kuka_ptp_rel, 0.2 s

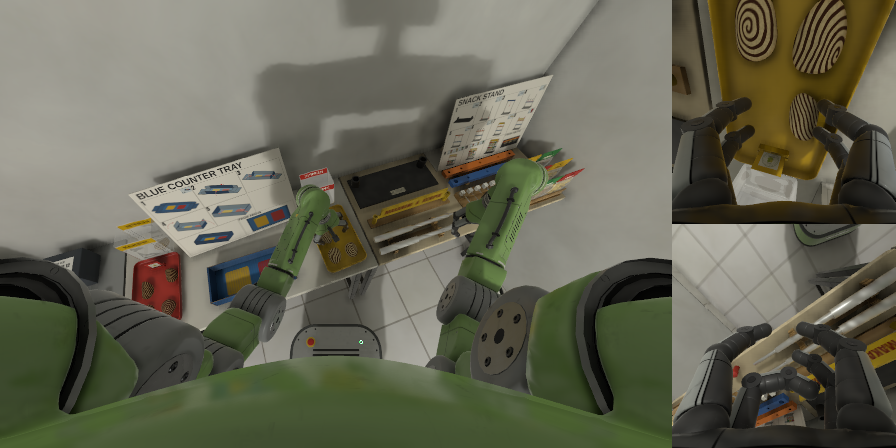R joints 30 -22 78 49 50 -134 -55, 429 -400 160, 0 0 -100, 26 97 0, 26, tips 18 -21 146, 18 22 146, -18 17 145, -18 22 97. L joints -19 -6 35 65 40 -103 -9, 487 18 29, 10 -18 -98, -48 86 -20, 72, tips 19 44 146, 18 -44 147, -18 -44 146, -18 44 146. Torso joints 777. Base. Head 0 62. Camera 97 -2 825, 47 0 -88, 0 -100 0

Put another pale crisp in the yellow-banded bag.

R: PTP_REL {A1 0.02, A2 0.05, A3 -0.04, A4 -0.03, A5 0.00, A6 0.01, A7 -0.03}
R: GRIP(26.6)
L: PTP_REL {A1 -1.35, A2 2.65, A3 -0.86, A4 -2.30, A5 -0.65, A6 0.93, A7 0.84}
L: GRIP(71.9)
